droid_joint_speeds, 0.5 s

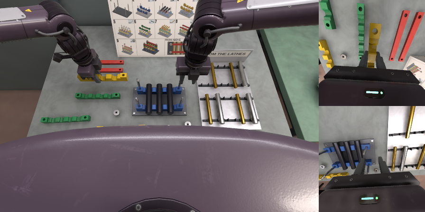R joints 104 31 -116 110 -68 4 -13, 431 -113 147, 1 0 -100, 1 -100 0, 38. L joints 100 51 -121 99 -65 2 48, 476 273 100, 1 0 -100, 100 1 1, 22. Torso joints 835. Base. Head 0 68. Camera 113 2 664, 37 0 -93, 0 -100 0

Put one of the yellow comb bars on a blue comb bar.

[0.03, 0.40, -0.25, -0.24, 0.12, 0.02, -0.65, 0.65, 0.08, -0.39, 0.25, 0.18, -0.22, 0.10, 0.57, 1.00, 0.001, 0.000, 0.000, 0.000, 0.00, 0.00]
